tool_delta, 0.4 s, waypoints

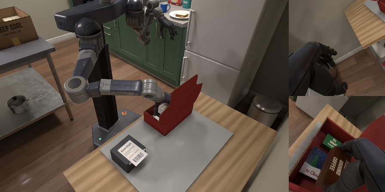R 89 702 721, 0 100 2, 73 -1 68, 94, tips 15 -5 125, 21 106 124, 4 101 126, -12 102 122, -28 99 105. L 151 560 1289, 10 99 -9, -76 14 64, 58, tips 15 -16 124, 21 -103 125, 4 -75 125, -12 -75 122, -28 -104 102. Base. Camera 1618, -1 65 76, 100 1 0

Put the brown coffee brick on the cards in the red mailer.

R501518551501499498485t500517502i500490503m500495500r500497500l500500500 L500500500500500500501t500503500i500500500m500508500r500508500l500500500 B500500500
